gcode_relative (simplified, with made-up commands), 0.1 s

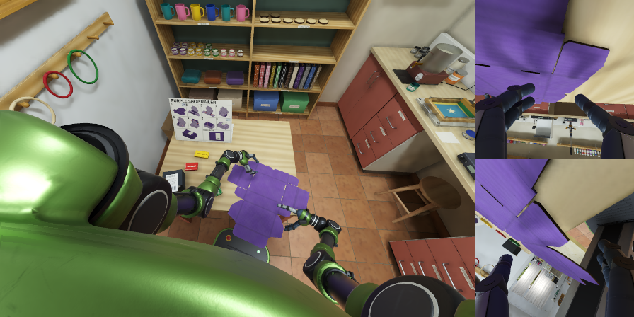R 347 -153 817, -20 78 -59, -55 -59 -60, 126, tips 0 -75 146, 12 74 147, -12 74 147. L 579 96 846, 9 -73 -68, 99 11 1, 61, tips 0 40 145, 12 -38 147, -12 -38 147. Base. Camera 95 25 1771, 46 19 -86, 38 -93 0

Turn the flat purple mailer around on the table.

T1 G91 G1 X0.4 Y15.5 Z0.3
T2 G91 G1 X-0.5 Y0.1 Z-6.6
